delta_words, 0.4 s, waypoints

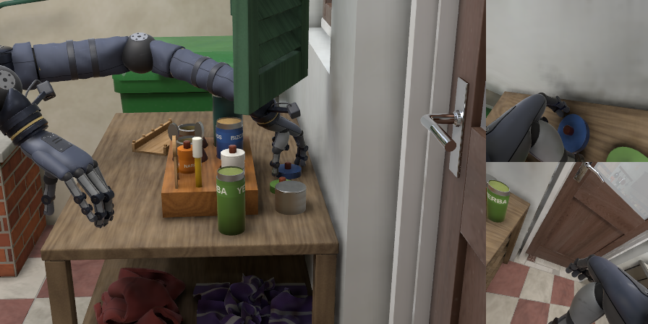R -268 441 975, 0 100 0, 96 0 -28, 87, tips 16 -4 125, 21 97 125, 4 98 125, -12 98 121, -28 98 106. L 98 568 1502, -1 100 0, -69 -1 -72, 75, tips 15 -2 125, 23 -93 126, 6 -92 126, -10 -40 66, -21 -39 59. Base. Camera 1321, -1 35 94, 100 1 0

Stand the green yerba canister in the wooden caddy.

R right 0 tipaway 0 open 1t500500500m500501500r500500500l500501500 L down 8 close 10t500495500i500504500m500508500r500500500l500500500 B500500500
